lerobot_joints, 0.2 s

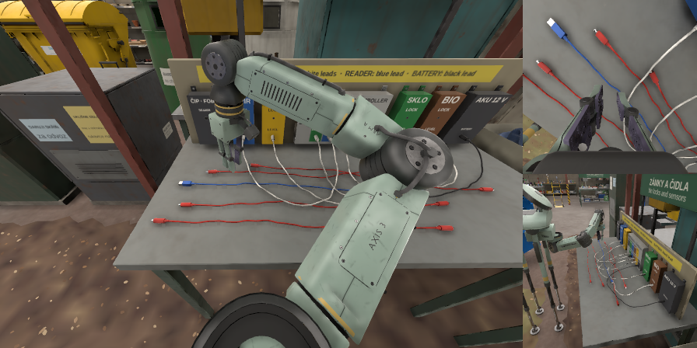R joints 49 109 -64 108 116 -103 19, 640 81 100, 4 5 -100, 74 -67 0, 23. Torso joints 522. Base. Head 0 42. Camera 240 0 409, 74 0 -67, 0 -100 0
{"j1.pos": 49.2, "j2.pos": 109.3, "j3.pos": -64.1, "j4.pos": 107.8, "j5.pos": 116.3, "j6.pos": -103.2, "j7.pos": 19.3, "grip.pos": 19, "t1.pos": 522.5, "forward.pos": 0.0, "left.pos": 0.0, "turn_left.pos": 0.0, "pan.pos": 0.1, "tilt.pos": 42.0}

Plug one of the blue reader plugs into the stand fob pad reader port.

{"j1.pos": 43.5, "j2.pos": 109.5, "j3.pos": -64.6, "j4.pos": 106.0, "j5.pos": 115.8, "j6.pos": -102.8, "j7.pos": 14.2, "grip.pos": 19, "t1.pos": 521.0, "forward.pos": 0.2, "left.pos": 0.0, "turn_left.pos": 0.0, "pan.pos": 0.1, "tilt.pos": 41.9}
